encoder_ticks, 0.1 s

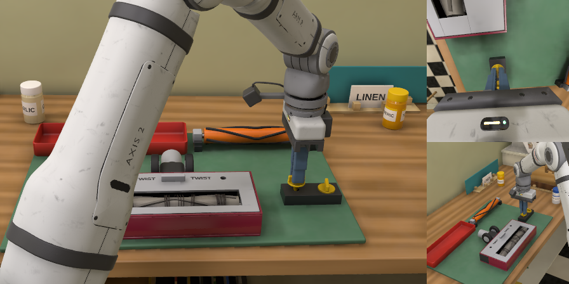R joints 18 29 96 -1 54 -130, 584 -174 61, 0 -1 -100, 93 37 0, 5. Torso joints 418. Base. Camera -309 -279 587, 85 24 -47, 29 -96 3
2255,2379,3146,2041,2664,574,5,418,0,0,2048

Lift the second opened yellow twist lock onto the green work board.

2255,2388,3152,2041,2648,574,0,418,0,0,2048
